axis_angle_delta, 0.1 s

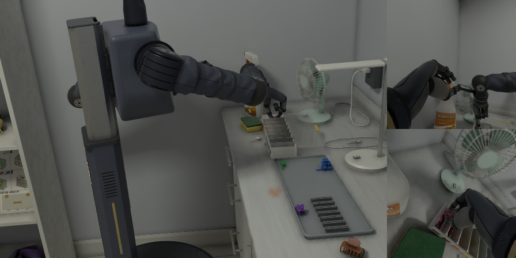R 578 137 48, 0 0 -100, 99 -14 0, 7, tips 15 29 125, 16 60 126, 7 44 70, -10 41 63, -21 40 56. L 354 242 231, 89 -43 -13, -32 -40 -86, 15, tips 15 -32 124, 21 -62 125, 4 -62 125, -13 -62 121, -28 -64 109. Base. Camera -164 -1438 753, 23 89 -39, 96 -28 -8

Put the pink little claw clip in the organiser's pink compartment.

right position: 0.0 -0.4 1.8; rotation: 0.00 -0.01 1.00 1.3; gripper: 1.4; thumb: 0.0 -0.3 0.0; index: 0.0 0.6 0.0; middle: 0.0 0.0 0.1; ring: 0.0 0.0 0.1; little: 0.0 0.0 0.0
left position: 0.0 0.0 0.0; gripper: 1.5; thumb: 0.1 0.0 0.0; middle: 0.0 0.0 0.0; little: 0.0 0.0 0.0
base: 0.0 0.0 0.0
